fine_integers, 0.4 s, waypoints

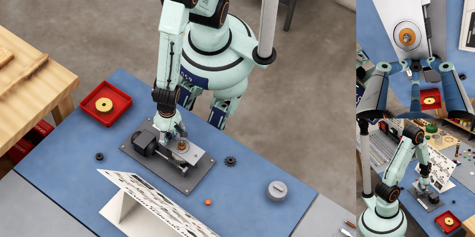R 345 99 108, 1 0 -100, 71 -70 0, 21, tips 0 -18 146, 17 9 145, -16 10 146. Base. Camera 1095 720 1711, -43 -33 -84, -60 80 0
34470,9908,10823,-28950,-12164,-140,2134,0,-1843,14592,1676,909,14550,-1588,952,14582,0,0,0

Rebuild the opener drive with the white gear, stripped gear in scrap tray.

34490,9905,10916,-31258,2470,-114,659,0,-359,13895,-47,73,13610,109,-348,13582,-21,-9,1
